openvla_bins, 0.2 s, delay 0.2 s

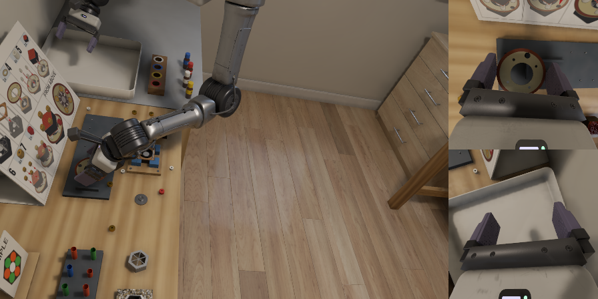R -506 -366 1199, -40 92 -3, -90 -39 -20, 94. L -358 43 939, -76 42 51, 6 -72 69, 84. Base. Camera 1657, 23 -66 -71

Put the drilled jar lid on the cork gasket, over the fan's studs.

128 128 128 128 128 128 255 146 117 141 115 165 169 222 128 128 128
